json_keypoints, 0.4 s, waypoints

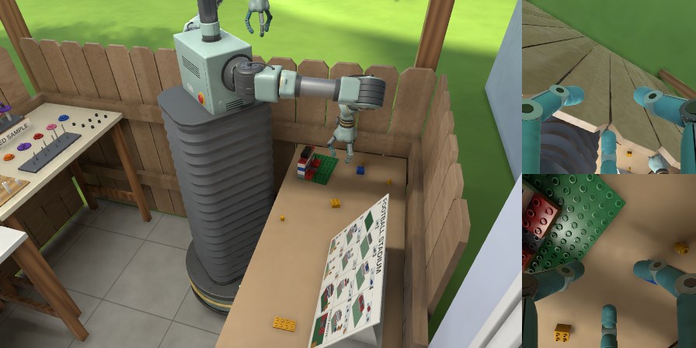R 431 -279 92, 0 0 -100, 66 -75 0, 59, tips 0 -38 146, 32 19 147, -32 19 147. L 381 270 477, -1 0 -100, 99 17 0, 60, tips 0 38 146, 33 -19 147, -33 -19 147. Base. Camera -471 -1154 1014, 38 67 -64, 85 -53 -5
{"right": {"points": [431.0, -278.7, 211.6, 404.8, -249.5, 91.5, 457.3, -308.7, 91.7], "thumb": [0.0, -37.6, 146.3], "index": [32.4, 18.8, 146.8], "middle": [-32.4, 19.0, 146.6]}, "left": {"points": [381.7, 269.4, 597.0, 420.4, 276.4, 476.9, 341.7, 262.7, 477.2], "thumb": [0.0, 38.0, 146.2], "index": [33.0, -18.8, 146.6], "middle": [-32.6, -19.2, 146.5]}, "base": [0.0, 0.0, 0.000]}

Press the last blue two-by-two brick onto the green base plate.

{"right": {"points": [479.0, -317.4, 182.4, 451.6, -290.2, 62.1, 508.1, -345.7, 62.7], "thumb": [0.0, -37.7, 146.3], "index": [32.6, 18.8, 146.7], "middle": [-32.6, 19.0, 146.5]}, "left": {"points": [382.1, 269.6, 596.7, 420.5, 276.7, 476.5, 342.5, 262.8, 476.9], "thumb": [0.0, 37.4, 146.3], "index": [32.6, -18.9, 146.0], "middle": [-32.6, -19.2, 146.4]}, "base": [0.5, 0.7, 0.000]}
